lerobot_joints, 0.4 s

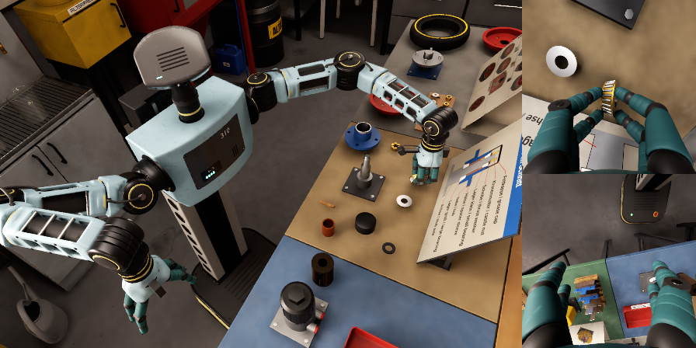R joints 25 123 -3 124 -52 92 116, 318 -353 255, 0 0 -100, 0 100 0, 112, tips 19 -66 131, 19 66 131, -19 66 131, -19 -66 131. L joints 95 58 -103 71 -84 83 135, 540 421 51, 0 0 -100, -55 83 0, 14, tips 19 15 131, 19 -16 131, -19 -15 131, -19 16 131. Torso joints 693. Base. Camera 736 -374 951, -51 42 -75, 74 66 -13
{"right_j1.pos": 24.9, "right_j2.pos": 123.0, "right_j3.pos": -3.3, "right_j4.pos": 123.9, "right_j5.pos": -51.6, "right_j6.pos": 92.1, "right_j7.pos": 116.2, "right_grip.pos": 100, "right_thumb_x.pos": 18.6, "right_thumb_y.pos": -65.9, "right_thumb_z.pos": 131.2, "right_index_x.pos": 18.6, "right_index_y.pos": 65.7, "right_index_z.pos": 131.2, "right_middle_x.pos": -18.6, "right_middle_y.pos": 65.7, "right_middle_z.pos": 131.2, "right_ring_x.pos": -18.6, "right_ring_y.pos": -65.7, "right_ring_z.pos": 131.2, "left_j1.pos": 95.0, "left_j2.pos": 58.2, "left_j3.pos": -103.2, "left_j4.pos": 70.5, "left_j5.pos": -84.5, "left_j6.pos": 82.6, "left_j7.pos": 135.2, "left_grip.pos": 13, "left_thumb_x.pos": 18.6, "left_thumb_y.pos": 14.7, "left_thumb_z.pos": 130.9, "left_index_x.pos": 18.6, "left_index_y.pos": -15.9, "left_index_z.pos": 131.4, "left_middle_x.pos": -18.6, "left_middle_y.pos": -15.3, "left_middle_z.pos": 131.4, "left_ring_x.pos": -18.6, "left_ring_y.pos": 15.6, "left_ring_z.pos": 131.2, "t1.pos": 693.2, "forward.pos": 0.0, "left.pos": 0.0, "turn_left.pos": 0.0}

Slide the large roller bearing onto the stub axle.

{"right_j1.pos": 24.2, "right_j2.pos": 123.1, "right_j3.pos": -2.9, "right_j4.pos": 123.6, "right_j5.pos": -51.6, "right_j6.pos": 92.0, "right_j7.pos": 116.2, "right_grip.pos": 100, "right_thumb_x.pos": 18.6, "right_thumb_y.pos": -65.8, "right_thumb_z.pos": 131.2, "right_index_x.pos": 18.6, "right_index_y.pos": 65.7, "right_index_z.pos": 131.2, "right_middle_x.pos": -18.6, "right_middle_y.pos": 65.7, "right_middle_z.pos": 131.2, "right_ring_x.pos": -18.6, "right_ring_y.pos": -65.7, "right_ring_z.pos": 131.2, "left_j1.pos": 93.4, "left_j2.pos": 57.5, "left_j3.pos": -103.4, "left_j4.pos": 69.4, "left_j5.pos": -84.5, "left_j6.pos": 81.1, "left_j7.pos": 134.1, "left_grip.pos": 1, "left_thumb_x.pos": 18.6, "left_thumb_y.pos": 1.8, "left_thumb_z.pos": 125.8, "left_index_x.pos": 18.6, "left_index_y.pos": 5.2, "left_index_z.pos": 121.8, "left_middle_x.pos": -18.6, "left_middle_y.pos": 4.9, "left_middle_z.pos": 121.8, "left_ring_x.pos": -18.6, "left_ring_y.pos": -4.1, "left_ring_z.pos": 122.1, "t1.pos": 693.0, "forward.pos": -0.1, "left.pos": 0.1, "turn_left.pos": 0.0}
